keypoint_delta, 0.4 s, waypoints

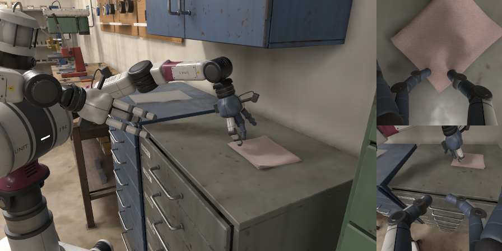R -151 240 689, 68 47 57, 64 0 -77, 24, tips 0 -22 145, 23 103 129, 0 20 147, -23 103 129. L 171 359 817, 34 93 -16, -44 1 -90, 29, tips 0 24 145, 23 -102 130, 0 -22 147, -23 -100 132. Camera 1489, 0 36 93, 100 0 0

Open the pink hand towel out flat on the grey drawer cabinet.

R500500500498500504503500497t500500500i500501499m500501501r500501499 L500508500498500496502500504t500500500i500500500m500500500r500496496
